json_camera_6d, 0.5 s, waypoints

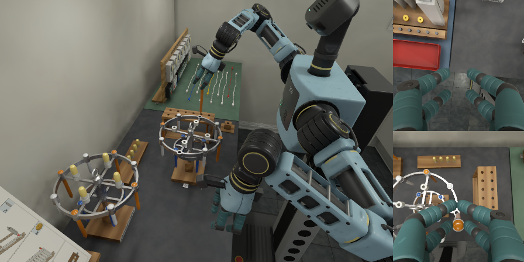R 11 -198 985, -45 65 61, 17 -60 78, 0, tips 19 -9 128, 19 5 127, -19 15 130, -19 -16 131. L 60 203 561, -24 75 61, 7 -62 78, 23, tips 18 19 131, 19 -19 131, -19 -19 131, -19 20 131. Base. Camera 854, 4 -79 -61
{"right": {"position": [0.011, -0.198, 0.985], "rotation": [-0.875, -0.454, -0.165, 0.167, -0.605, 0.779], "gripper": 0.000, "thumb": [0.019, -0.009, 0.128], "index": [0.019, 0.005, 0.127], "middle": [-0.019, 0.015, 0.130], "ring": [-0.019, -0.016, 0.131]}, "left": {"position": [0.060, 0.203, 0.561], "rotation": [-0.969, -0.229, -0.096, 0.068, -0.619, 0.783], "gripper": 0.023, "thumb": [0.018, 0.019, 0.131], "index": [0.019, -0.019, 0.131], "middle": [-0.019, -0.019, 0.131], "ring": [-0.019, 0.020, 0.131]}, "base": [0.000, 0.000, 0.000]}

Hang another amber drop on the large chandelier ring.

{"right": {"position": [0.006, -0.138, 1.025], "rotation": [-0.876, -0.453, -0.165, 0.167, -0.606, 0.777], "gripper": 0.000, "thumb": [0.019, -0.009, 0.128], "index": [0.019, 0.004, 0.126], "middle": [-0.019, 0.004, 0.126], "ring": [-0.019, -0.004, 0.126]}, "left": {"position": [0.060, 0.204, 0.561], "rotation": [-0.969, -0.229, -0.096, 0.068, -0.619, 0.783], "gripper": 0.023, "thumb": [0.018, 0.020, 0.131], "index": [0.019, -0.019, 0.131], "middle": [-0.019, -0.020, 0.130], "ring": [-0.019, 0.020, 0.131]}, "base": [0.000, 0.000, 0.000]}
